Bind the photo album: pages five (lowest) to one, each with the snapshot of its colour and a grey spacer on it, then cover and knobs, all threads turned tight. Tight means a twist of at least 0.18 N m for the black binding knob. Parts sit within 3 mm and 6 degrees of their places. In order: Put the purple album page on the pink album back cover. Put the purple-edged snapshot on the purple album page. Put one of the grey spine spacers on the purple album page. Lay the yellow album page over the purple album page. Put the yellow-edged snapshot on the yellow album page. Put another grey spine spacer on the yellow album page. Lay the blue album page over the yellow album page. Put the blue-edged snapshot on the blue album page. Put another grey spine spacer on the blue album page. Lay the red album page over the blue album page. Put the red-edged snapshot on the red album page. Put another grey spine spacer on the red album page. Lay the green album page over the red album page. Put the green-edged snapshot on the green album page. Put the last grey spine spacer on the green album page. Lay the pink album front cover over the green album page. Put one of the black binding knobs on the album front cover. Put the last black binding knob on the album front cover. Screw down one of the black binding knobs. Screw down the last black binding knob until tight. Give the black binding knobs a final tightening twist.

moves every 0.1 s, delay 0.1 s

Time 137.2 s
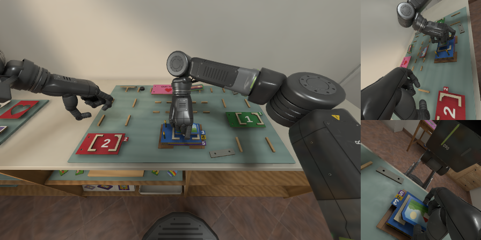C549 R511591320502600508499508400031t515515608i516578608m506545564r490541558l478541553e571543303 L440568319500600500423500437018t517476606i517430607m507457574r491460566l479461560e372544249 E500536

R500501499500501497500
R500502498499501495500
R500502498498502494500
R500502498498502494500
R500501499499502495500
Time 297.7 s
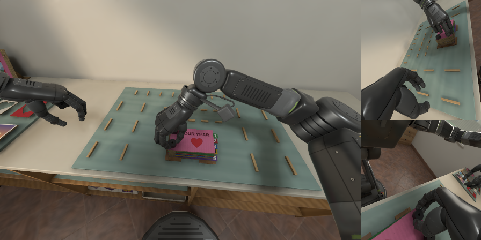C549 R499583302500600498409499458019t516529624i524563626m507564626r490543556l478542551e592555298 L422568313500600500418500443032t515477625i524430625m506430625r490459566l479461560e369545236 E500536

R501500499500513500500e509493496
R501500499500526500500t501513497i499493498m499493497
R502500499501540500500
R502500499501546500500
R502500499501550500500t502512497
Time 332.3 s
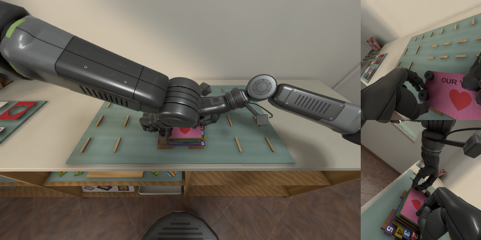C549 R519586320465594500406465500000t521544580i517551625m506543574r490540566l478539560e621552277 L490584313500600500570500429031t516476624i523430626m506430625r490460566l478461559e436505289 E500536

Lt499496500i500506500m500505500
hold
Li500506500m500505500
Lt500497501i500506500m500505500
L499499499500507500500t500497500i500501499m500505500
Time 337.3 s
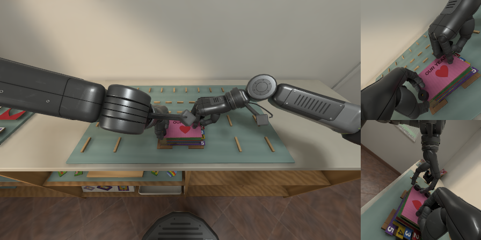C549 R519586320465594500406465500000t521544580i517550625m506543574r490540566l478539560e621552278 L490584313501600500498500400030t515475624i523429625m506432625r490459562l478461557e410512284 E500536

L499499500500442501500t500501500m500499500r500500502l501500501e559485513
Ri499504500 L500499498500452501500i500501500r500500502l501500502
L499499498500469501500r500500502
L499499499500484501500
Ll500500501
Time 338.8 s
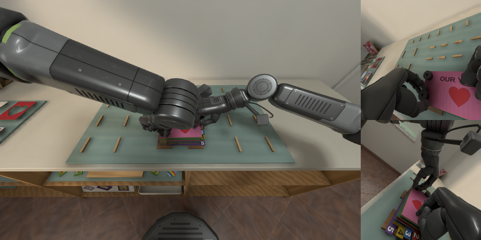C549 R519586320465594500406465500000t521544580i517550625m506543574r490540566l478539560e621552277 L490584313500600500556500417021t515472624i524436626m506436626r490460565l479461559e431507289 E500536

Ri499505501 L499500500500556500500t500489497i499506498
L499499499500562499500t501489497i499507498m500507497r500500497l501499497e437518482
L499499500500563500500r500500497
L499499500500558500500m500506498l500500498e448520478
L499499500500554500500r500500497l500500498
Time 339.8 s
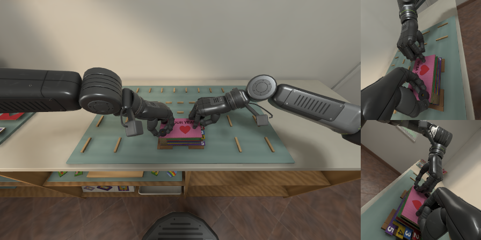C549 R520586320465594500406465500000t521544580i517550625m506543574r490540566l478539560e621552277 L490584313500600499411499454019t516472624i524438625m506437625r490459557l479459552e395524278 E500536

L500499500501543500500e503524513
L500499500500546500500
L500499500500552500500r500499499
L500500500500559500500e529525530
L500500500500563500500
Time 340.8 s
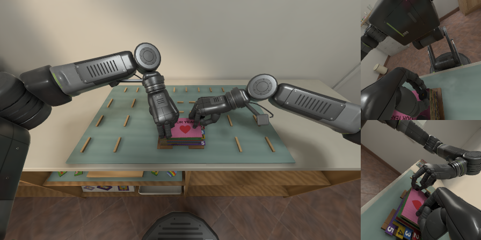C549 R519586320465594500406465500000t521544580i517550625m506543574r490540566l478539560e621552277 L490584313501600500474500597019t517471624i524437626m506437625r490457556l478458551e422539299 E500536

L500499499500522501500t500498500i500501500m500501500l500500501
L500499499500506501500t500501500i500499500m500499500
L500499500501487501500t499501500i500499500m500498500e493499498
L499500500501470501500t499502500i500498500m500498500
L499499499500453501500t499502500i500498500m500497500e464496486
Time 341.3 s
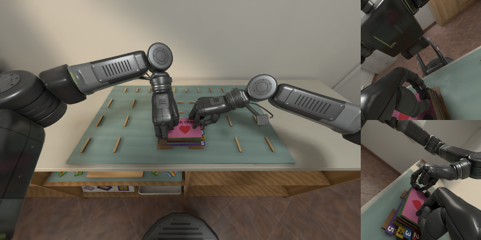C549 R519586320465594500406465500000t521544580i517551625m506543574r490540566l478539560e621552277 L490584313501600500481500598023t517473624i524434626m506435625r490457556l478458552e425540300 E500536

L499499499500443500500t499504500i499495499m500495500r500501502l501500501
L498498499500437500500t499503500r500503503l501502505e450491473
L498499499500437500500t499501500i500498500r500502506l501501504
Ri499505501 L498499500500437500500t499500500r500501504l500501502e459483468
L499499499500439499500l501501503
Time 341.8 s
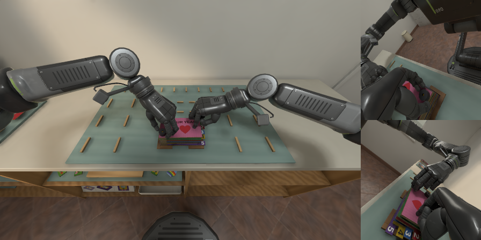C549 R519585320465594500406465500000t521544580i517551625m506543574r490540566l478539560e621552277 L490584313499600500409499542031t516477625i524430626m506430625r490460561l478460556e405537290 E500536

L500498499501446499500r500500502e478471473
L500499498501453499500r500500502l501501503e490464477
L500499499500457500500r500500502l500500502
L499499499500458500500r500500502
L500499499500459500500r500500502
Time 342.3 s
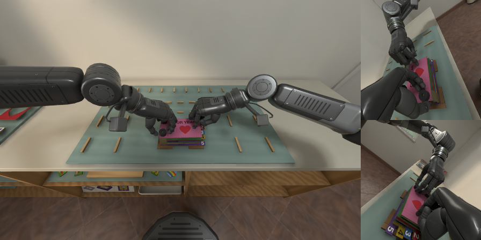C549 R519586320465594500406465500000t521544580i517550625m506543574r490540566l478539560e621552277 L490584313499600500411499454031t515476625i524430626m506430625r490460565l479461559e396520277 E500536

L500499499500460500500e513481500
L500499499500456500500e514495510
L500499500500451500500
L500499500500447499500
Ri499505501 L501498500500442500500
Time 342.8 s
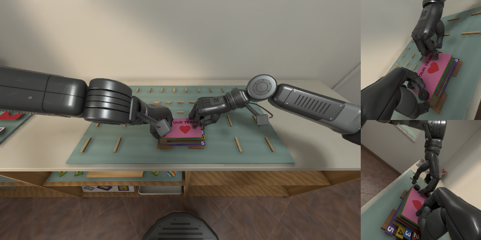C549 R520586320465594500406465500000t521544580i517550625m506543574r490540566l478539560e621552277 L490584313500600499457499410031t515476625i524430626m507431625r490460566l478461560e402515279 E500536

L499499501500437500500e561475519
L499499501500434500500
L499500500500439501500
L500499498500450501500e548493511
L500500498500465501500
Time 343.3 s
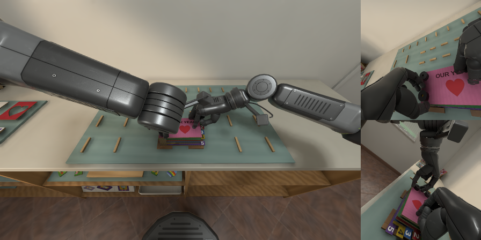C549 R519586320465594500406465500000t521544580i517551625m506543574r490540566l478539560e621552277 L490584313500600500552500415031t515476625i524430626m506430625r490460566l478461560e428505287 E500536

L499499498500482500500
Ri499503500 L499500499499494500500
hold
hold
L499499499
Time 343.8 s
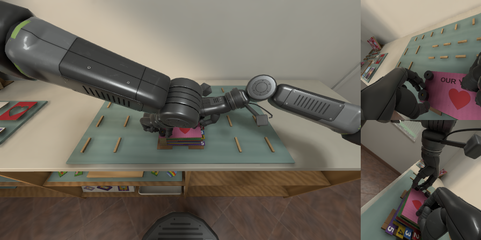C549 R519586320465594500406465500000t521544580i517551625m506543574r490540566l478539560e621552277 L490584313500600500570500429031t515476625i524430626m506430625r490460566l478461560e436505289 E500536

Lt500497500i500504500m500502500
R499505499 Lt500495500i500506500m500505500
R499507499 Lt500495500i500507500m500505500
R499510499 Lt499495500i500507500m500505500
R500512499 L499500500500502500500t499495500i500502500m500501500
R500514499 L499500500500512500500t500497499i499504499m500502499
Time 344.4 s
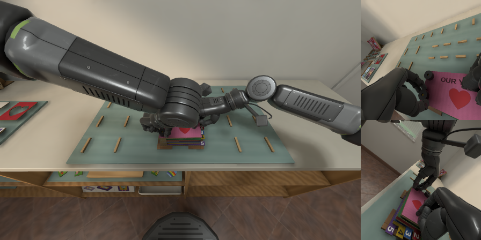C549 R519586320464593500407464500000t521544580i517550625m506543574r490540566l478539560e621553278 L490584313500600500570500429021t515472625i525436627m506435626r490460566l478461560e436505289 E500536

R499516499 L499500500500525500500t501492498i498506498m500505498r500500498l500500498
L499500500500542499500t501487496i498509497m500507497r500500497l501500497e463503491
R498516499 L499500500500555499500t500486496i499509497m500507497r500500497
L499499500500562499500t500487496r500500497l501499497e438517483
L500499500500563500500r500500497
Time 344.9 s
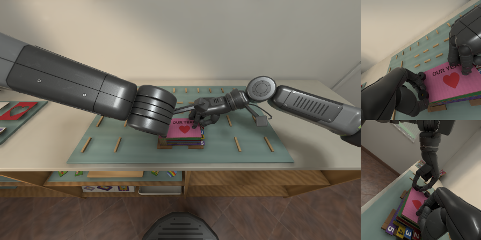C548 R519586321463593501407463500000t521544580i517551625m506543574r490540566l478539560e621554278 L490584314500600499507499400019t516470624i524437626m506436625r490460562l479461556e417509286 E500536

L500499501500559500500r500500497l500500498e446520479
L500499501500554500500m500506498r500500497l500500498e458516480
L500499501501549499500
Ri499504501 L500499501501544499500t499486496r500499498l500499498
L500499501500541499500e484518496
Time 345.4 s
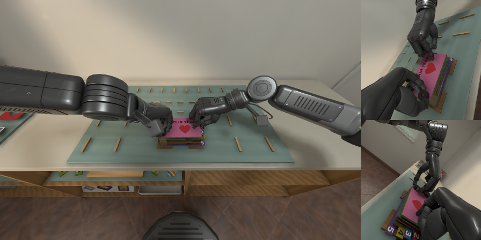C549 R519586321463593501407463500000t521544580i517551625m506543574r490540566l478539560e621553278 L490584314500600500428500430019t517471624i524437626m506437625r490460558l479460553e398518278 E500536

L500499501500540500500
L500499501500541500500t498486496m500504499r500499499l500499499e496521507
L500499500500542500500
L500500500500544499500
L500500500500550500500t496486496r499499499
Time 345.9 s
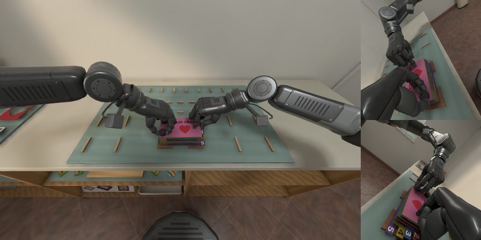C549 R520586321463593501407463500000t521544580i517551625m506543574r490540566l478539560e621553278 L490584314499600500401499490019t518471624i524438626m506437625r490459557l478458551e396529282 E500536

L500500501500557500500e525524528
L501500502500562500500t493487496i499506498m500504498r500499499l500500499
L501500502500564500500e544514532
L501500501500566500500
L501500501500565500500t489487496e555505528
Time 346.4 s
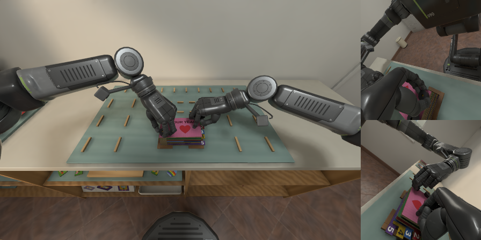C549 R520586321464593501407464500000t521544580i517550625m506543574r490540566l478539560e621553278 L490584314500600500428500569018t521470624i524438625m506437625r490458556l478458551e407538292 E500536

L502500501500557500500
L502500501500545501500t494490497i499505499m500503499
L502500500500527501500t497496499i500502500m500501500
Lt500501500i500500499m500499500
L501500500501504501500t499501500i500499500
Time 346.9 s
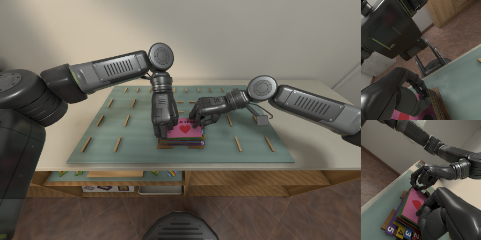C549 R519586320463593501407463500000t521544580i517551625m506543574r490540566l478539560e621553277 L490584313501600499492501600019t523471624i525437626m506436625r490458556l478458551e426540301 E500536

L501500500501500501500t498500500i499501500m500501500
L500499500501490501500t498500500i499500500m500499500e493495497
L499499500500477501500t498502500i500498500m500497500
L498499501500461500500t496504500i500493499m500495500r500500503l500501503
L498500501500449500500t494504499i499493499m500496500r500501504e459497483
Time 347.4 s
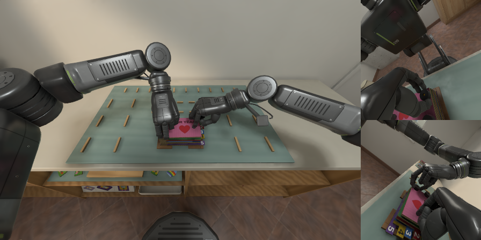C549 R519586320463593501407463500000t521544580i517552626m506543574r490540566l478539560e621553277 L490584313500600500467500594027t520475625i524433626m506433625r490458557l478459551e420539299 E500536

L498500500500443500500t495502500i499496500r500502507l501502506
Ri500502500 L498499500500440500500t497500500i499500500m500498500l501501504e453488472
L498499500500441500500i500501500r500500503l500500503
L498499500500441500500r500500502l500500502
R499517499 L499500500500449499500r500500502e472481473
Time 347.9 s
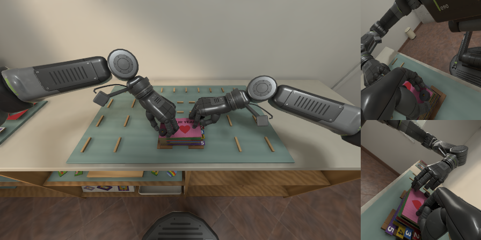C549 R519586321463593501407463500000t521544580i517551625m506543574r490540566l478539560e621553277 L490584314499600500404499527032t516477624i524430625m506430625r490459564l478460557e400534287 E500536

L500499500501461499500
L500499500501476499500r500500502l501500501
hold
hold
Ll500500501
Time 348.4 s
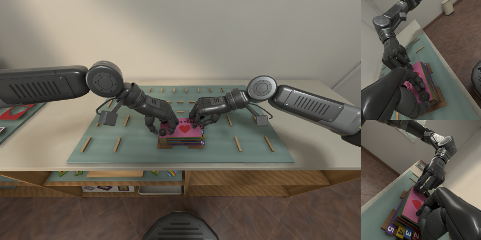C549 R519586321463593501407463500000t521544580i517551625m506543574r490540566l478539560e621553278 L490584314500600501401500490032t516477624i524430625m506430625r490459566l479461559e396529281 E500536

hold
hold
hold
L500501502
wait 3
L498500500499500500500t499498500i500501500m500501500
L497501499t499495500i500504500m500504500
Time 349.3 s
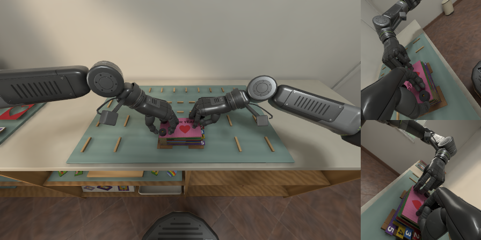C549 R519586321463593501407463500000t521544580i517551625m506543574r490540566l478539560e621553278 L490584314500600501400500490032t516477624i524430625m506430625r490459566l479461560e396529282 E500536

L497501499
Lt500495500i500504500m500504500
Lt500495500i500504500m500504500
L500500500500502500500t501500500i500504500m500499500
L500500500500509500500t500499500i500499500m501500500
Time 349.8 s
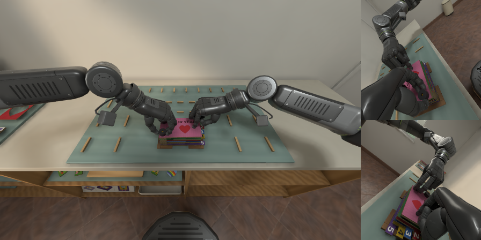C549 R519586321463593501407463500000t521544580i517551625m506543574r490540566l478539560e621553278 L489584313500600500400500490021t515471625i524435625m506435625r490459566l479461560e395529281 E500536

L499500501500517500500t501491498i499503499m500504499r500500499l500500499
L499500501500527500500t501483495i499506498m500508498r500500497l500500497
L499500501500534500500t501481494i499509498m499509497l501500497e516513517
L500500501500538500500t499486495i499507498m500507497r500500497
Ri499503500 L500500501500540500500t498485495i499507498m500507497r500500497l501499498
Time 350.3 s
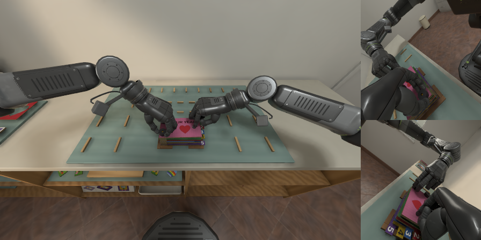C548 R519586321463593501407463500000t521544580i517551625m506543574r490540566l478539560e621554278 L489585314500600500406500534018t519469624i524436625m505435625r490459563l479461557e401536288 E500536

L500500500500540500500t495484495i499509498m500508497l500500498e528509521
L500500500500540500500t494482494i499510497r499500497l500500498
L500500500500540500500t493481493m501508497l500500498
L499500500500540501500t492481493r500500497l500499498e534503518
L500500501500540501500t491481493l500499498
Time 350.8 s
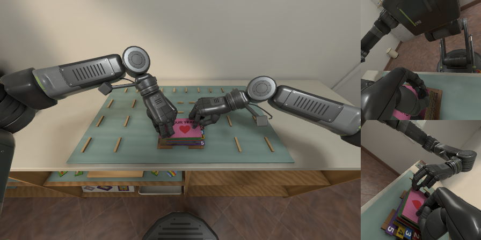C548 R519586321463593501407463500000t521544580i517551625m506543574r490540566l478539560e621554278 L489585314501600500441500581016t521468624i524438625m505436625r490460560l479460554e411539295 E500536

L501499502500539501500t489482493r500499497l500499498e535498514
L501500501500534500500
L502499502500526500500t494489496i499504498m500507497r500499499
L502499501501515500500t496497499i500501500m500503499r500500501
L502499501501507500500t499502501i500498501m500499500r500501501l500500501
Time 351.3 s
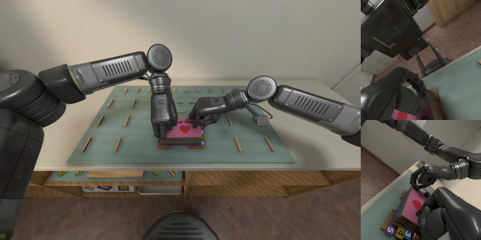C549 R520586321463593501407463500000t521544580i517550625m506543574r490540566l478539560e621553278 L489585314500600499492501600013t525465623i523439624m506436625r490459557l478459552e426540301 E500536

Lt497504501i500498500r500501501
Lt497504501i500497500m500498500
Lt497504500i500497500m500497500
L501500501500498500500t497502500m500498500
L500500501500490500500t498503500i500497500m500498500
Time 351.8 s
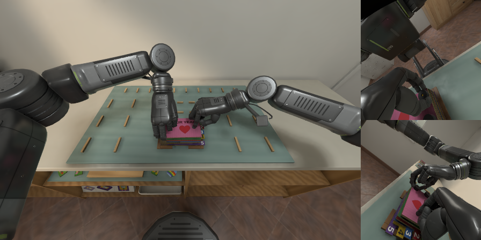C549 R519586321463593501407463500000t521544580i517551625m506543574r490540566l478539560e621553278 L489585314500600500494500600022t524471624i524435625m506433625r490460558l478459552e426540301 E500536

L499500501500479500500e485497495
L498500500500466500500
L498499500500456500500t497502500i500499500m500499500r500500502l500500502
L498499500500451500500t495502500i500499500r500500504l500500503e459496481
L499499500500452500500t495503500i500498500r500501504l501502504
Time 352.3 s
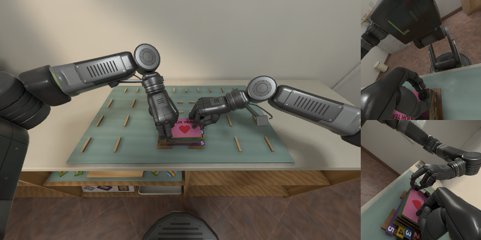C549 R519586321463593500407463500000t521544580i517551625m506543574r490540566l478539560e621554277 L489584314499600500442500581027t520474624i524432625m506431625r490460560l478459554e414539296 E500536

L499499500500459500500t496502500r500500502l500501503
L499500500500469499500r500500502e475496484
L499500501500482499500t498501500r500500502l500500502
Lr500500502
Lr500500502
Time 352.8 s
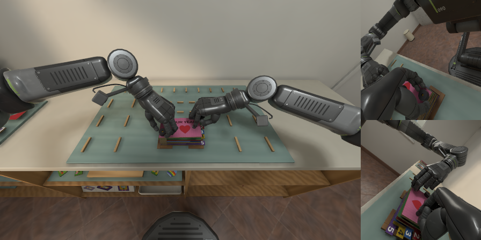C549 R519586321463593501407463500000t521544580i517551625m506543574r490540566l478539560e621554278 L489584314500600500412500547030t516476624i524430625m506431625r490460564l478460558e404537290 E500536

Ll501500501
Lr500500501
Lt500496500i500503500m501504500l500501501
L499501500
Lm500504500
Lt500497500i500503500m500505500
Lt500497500m500499500
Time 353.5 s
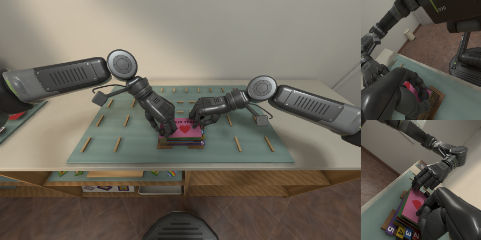C549 R519586321463593501407463500000t521544580i517551625m506543574r490540566l478539560e621553278 L489584314500600500412500547023t515472624i524434625m506435625r490460566l478461560e403537290 E500536

Lt500502501i500503501m500499500
L499500500500504500500i500503501
L499500500500512500500t500499500i500499500
L500500501500521500500t501488497i499504498m500505498r500499499l501500499
L500500501500529500500t502478493i499509497m499510496r500500497l501500497e524502515
L500500501500534500500t502473489i498513495m499514494
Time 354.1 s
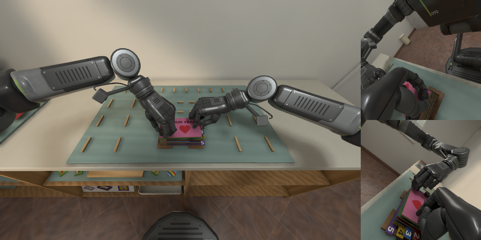C549 R519586321463593501407463500000t521544580i517551625m506543574r490540566l478539560e621553278 L489584314500600500419500559021t516471624i524436625m506434625r490460565l479461559e406538292 E500536

L500500501500537500500i498513496r500500497l501500497
L500500501500537500500t499475490r500500497l501499497e531503515
L500499500500538500500t496476491i498513496m501511496r500500497
L499499500500534501500t492476491r500500497l500500498
L499499500500529500500t490476491r500500497l500500498e524497508
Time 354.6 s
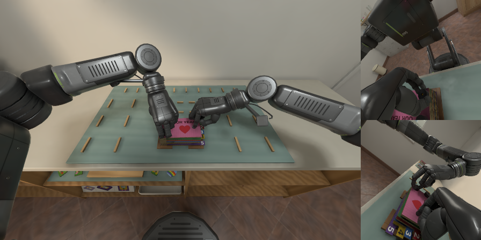C549 R519586320463593500407463500000t521544580i517551625m506543574r490540566l478539560e621553277 L489585314500600500471500596016t525468623i523436625m505438624r491460560l479460554e422540300 E500536

L498499500500519500500t495488497i500507498m500505498r500500499l500500499
L499499500500510500500t498500500i501500500m499500500r500500502l500500501
L500500501t498502500i500498500m499499500r500500502
Lt498502500i499497500m500498500
Lt498502500i499497500
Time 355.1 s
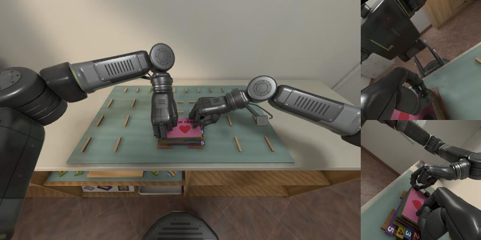C549 R519586321463593501407463500000t521544580i517551625m506543574r490540566l478539560e621553278 L489584314500600500493500600017t526469624i524436625m504436625r491460560l479461554e426539301 E500536

Lt499503500i500497500m500498500
Lt499504500i500496500m500497500
Lt498504500i500498500r500500501l501500501
Lt495503500i500498500m501497500r500500502l500500502
Lt494503500i501499500l500500504
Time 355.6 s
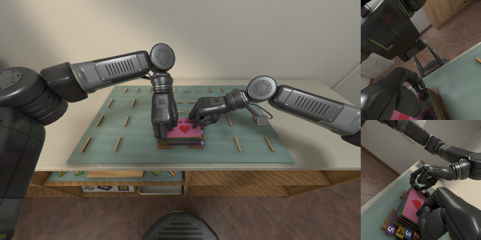C549 R519586321463593501407463500000t521544580i517551625m506543574r490540566l478539560e621554277 L489585314500600500493500600027t524473624i523431625m505432625r491460560l479461555e426539301 E500536

Lt494502500r499500502
Ri499502500 Lm501499500r499500502
Lr500500502l500500501
Lt498501500r500500502l500500501
hold
R499516499 L499499500r500499502
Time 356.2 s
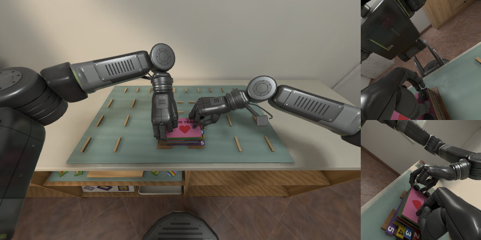C549 R519586321463593501407463500000t521544580i517551625m506543574r490540566l478539560e621553277 L489585314500600500493500600032t515477624i524430625m506430625r490460565l478461559e426539301 E500536

R499514499 L499494500
R499512499 L499488500t500501501i500499501m500499501
R499510499 L499482501501496500500
R499507499 L499480501501491500500i500499500m500499500
R499505499 L499484502500480500500
R499503499 L499490503500471500500e480494492
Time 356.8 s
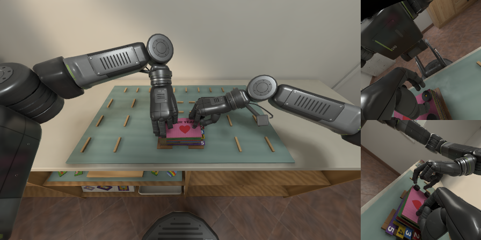C549 R519586320464593500407464500000t521544580i517551625m506543574r490540566l478539560e621553277 L489579314500600500488500599034t515478625i524429626m506429626r490460566l479461559e425536300 E500536

L499495504500464500500e474495489
Ri500501500 L500496504500463500500e472495487
L500497503500462499500e471497486
L500497503500462499500
L499496504500462499500
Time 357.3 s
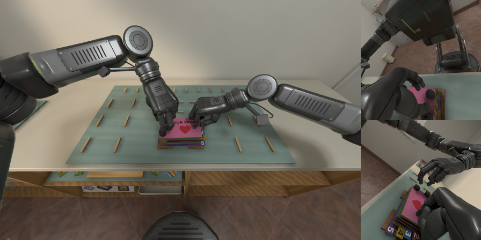C549 R519586320465594500406465500000t521544580i517550625m506543574r490540566l478539560e621553277 L489575316500600500433500574034t515478625i524428625m506429625r490460566l479461559e411533293 E500536

Ri499502500 L499497504500462500500e474492482
L500497504500462500500e476489481
Ri499503500 L500497504500462500500e478486480
L500498503500462500500e481485482
L500498504500462500500
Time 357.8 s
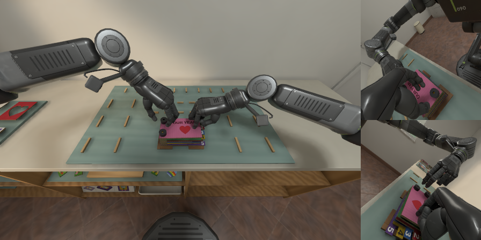C549 R519586320465594500406465500000t521544580i517550625m506543574r490540566l478539560e621553277 L490575318500600500403500526034t515478625i524428625m506429625r490460566l479461559e402530286 E500536

L500498504500462500500
L500498504500461499500e493474481
L500499503500461500500
L500499503500462500500
Ri499504501 L501500504500462500500
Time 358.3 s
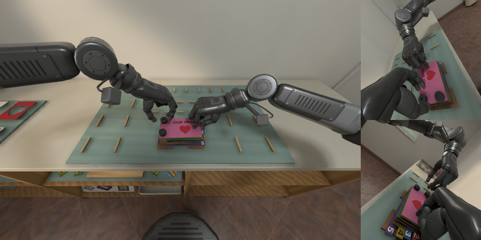C549 R519586320465594500406465500000t521544580i517550625m506543574r490540566l478539560e621553277 L489574320500600500409500458034t515478625i524428625m506429625r490460566l479461559e398515276 E500536

L501500504500461500500
L501501504500461500500e520473497
Ri499503500 L500501504500461500500e523478501
L500502504500461500500e523486507
L500502505500461500500e526490511
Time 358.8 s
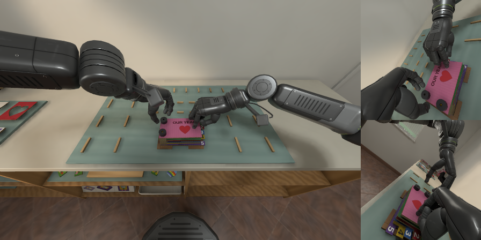C549 R519586320465594500406465500000t521544580i517551625m506543574r490540566l478539560e621553277 L490574322500600500452500412034t515478625i524428625m506429625r490460566l479461559e408503275 E500536

L500502504500462500500
L500502504501462500500
L500502504501462500500
L500502504500462500500e541488509
L500503504500461500500e542489508
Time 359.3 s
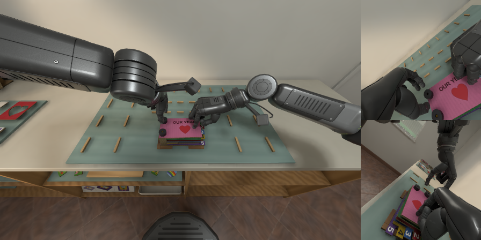C549 R519586320465594500406465500000t521544580i517551625m506543574r490540566l478539560e621553277 L490576325500600500513500401034t515478625i524428625m506429625r490460566l479461559e423498279 E500536

L500503504500462500500e541493508
L500504503500466500500e532501511
L499504503500471500500e521511515
L499505502500480500500e511516516
L499508501500488500500e505516514
